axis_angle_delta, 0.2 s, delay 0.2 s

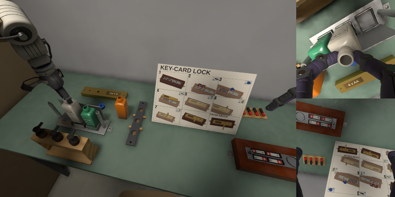R 310 -357 374, 0 0 -100, 0 100 0, 126, tips 0 -74 146, 0 74 147. L 446 359 203, 0 0 -100, 59 81 0, 16, tips 0 17 146, 0 -16 146. Base. Head 3 49. Camera 94 4 633, 66 3 -75, 5 -100 0

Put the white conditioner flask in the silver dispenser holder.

right position: 0.0 0.0 0.0
left position: 0.3 0.0 -3.0; rotation: 0.59 -0.03 0.81 0.7; gripper: 0.1; thumb: 0.0 -2.1 -0.9; index: 0.0 3.0 -1.6
base: 0.0 0.0 0.0
